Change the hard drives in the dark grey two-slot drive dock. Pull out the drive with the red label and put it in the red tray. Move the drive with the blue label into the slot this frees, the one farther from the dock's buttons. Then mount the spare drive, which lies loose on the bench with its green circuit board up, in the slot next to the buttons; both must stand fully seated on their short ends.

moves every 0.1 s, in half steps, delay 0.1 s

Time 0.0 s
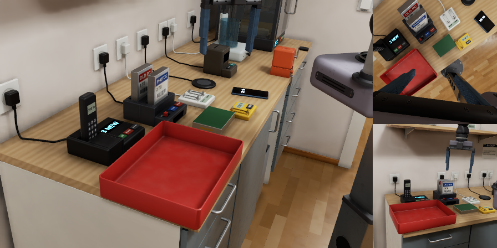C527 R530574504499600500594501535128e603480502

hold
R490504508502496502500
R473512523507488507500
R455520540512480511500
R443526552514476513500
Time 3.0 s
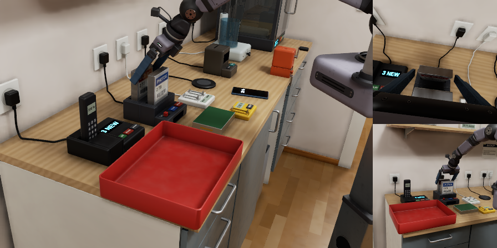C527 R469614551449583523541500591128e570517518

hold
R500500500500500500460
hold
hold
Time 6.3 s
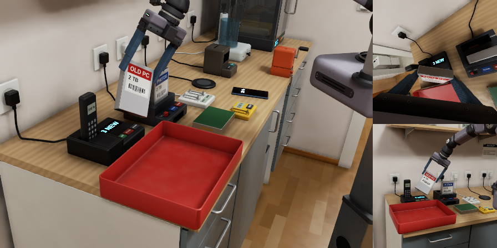C527 R471598504456587477573549547102e573508510

R535526438468514486500
R534530440468516486500
R532532443468516486500
R532532443469516484500
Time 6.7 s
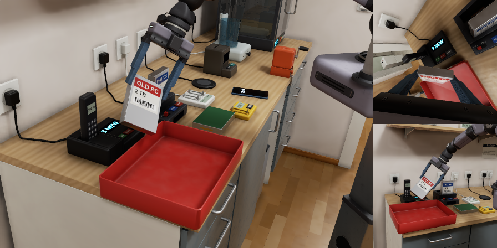C527 R478605491462584462583549526102e572509509

R532534443469518484500
R529534445471518484500
R529534447471516484500
R528536449469516484500
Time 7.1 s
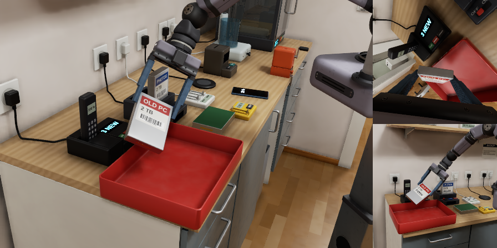C527 R484613479466579449591542504102e570513508

R528536449469518484500
R528536449471518482500
R527534448471518482500
R528534449469518482500
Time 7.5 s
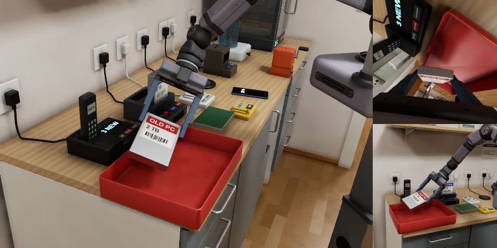C527 R490622467468571437595528484102e567519507

R526534450469518482500
R526538450471518482500
R523542454473516482500
R519548465476512485500
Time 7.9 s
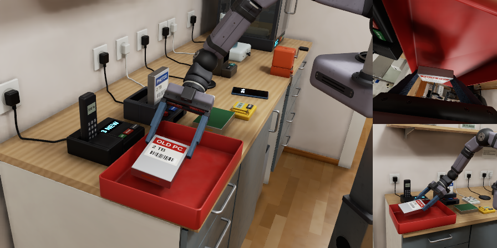C527 R496631456467561428594510466102e564527505

R512550478484510491500
R508544489
R505534497
R500516500498500502500
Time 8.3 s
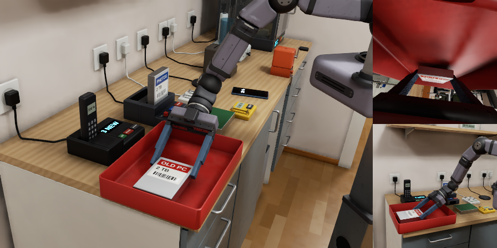C527 R498641452467556424592500460102e562537504

hold
hold
hold
R500502500498500500526
hold
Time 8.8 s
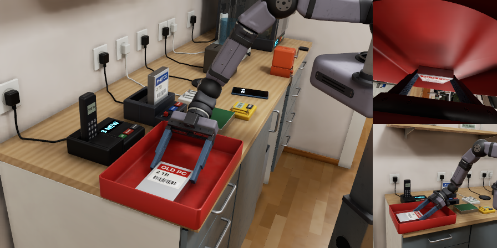C527 R498643452467556424592500460102e562538504

hold
hold
R502486502502498502500
R503462505504496503500
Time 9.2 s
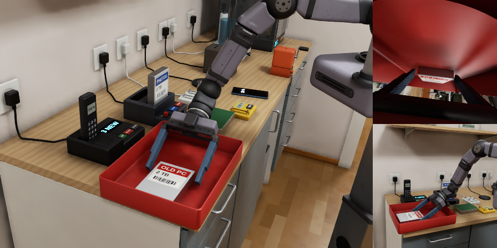C527 R498643452467555424592500460128e562537505

R504450513509492504500
R507454528517484507500
R506464540525478509500
R505468548526476511500
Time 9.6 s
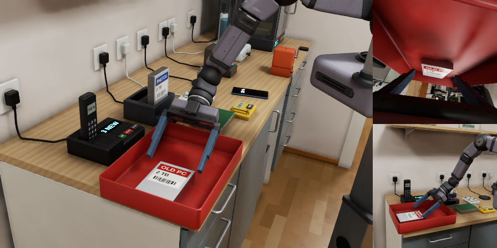C527 R499633456470561426595508469128e565526506

R504470554528476512500
R503472556528474512500
R501474557528476512500
R500478561528476512500
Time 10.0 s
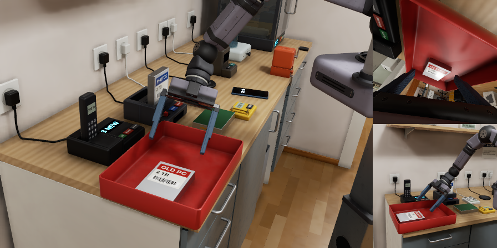C527 R500627468477573436597521490128e568517509

R500478561528476512500
R500478561528476512500
R498480561530478512500
R498482561529478510500
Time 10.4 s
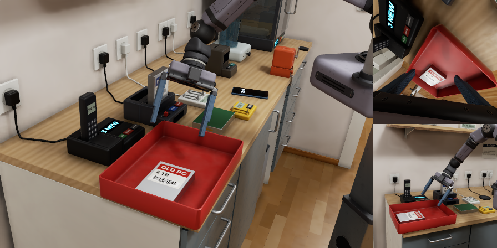C527 R500622481480583448595530512128e571511510

R498480561529476510500
R497480558528476512500
R495482558528476512500
R494482560529476510500
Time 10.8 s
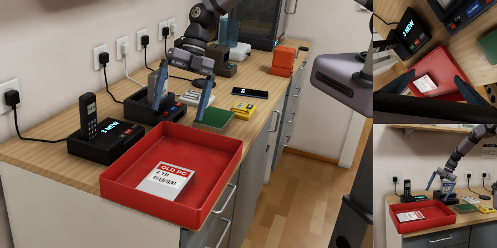C527 R499617494480591464587533535128e574506511

R492480564531478510500
R491478566531478510500
R492480564529476510500
R489478567528476512500
